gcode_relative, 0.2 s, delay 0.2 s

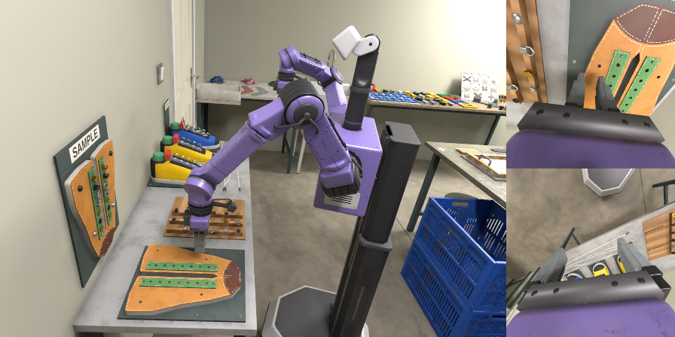R 325 -224 318, 0 0 -100, 0 100 0, 94. L 432 404 57, 0 0 -100, -28 96 0, 23. Base. Camera 140 1113 707, 19 -87 -45, -97 -25 8

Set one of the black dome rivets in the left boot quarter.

T2 G91 G1 X-20.8 Y-41.9 Z0.1
